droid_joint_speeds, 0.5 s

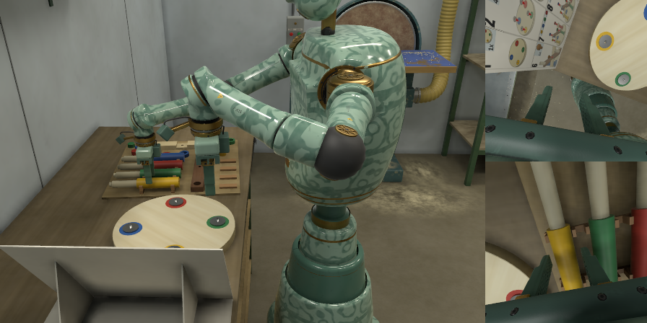R joints 65 5 -54 44 82 -108 66, 590 -122 60, -1 0 -100, -4 -100 0, 47. L joints 92 75 -73 117 143 -130 90, 380 371 297, -1 0 -100, 1 -100 0, 44. Torso joints 392. Base. Camera 359 1213 769, -5 -89 -45, -100 7 -2

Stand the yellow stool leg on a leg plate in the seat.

[-0.03, -0.03, -0.01, -0.12, -0.08, 0.16, -0.12, 0.94, 0.00, 0.00, 0.00, 0.00, 0.00, 0.00, 0.00, 0.60, 0.000, 0.000, 0.000, 0.000]
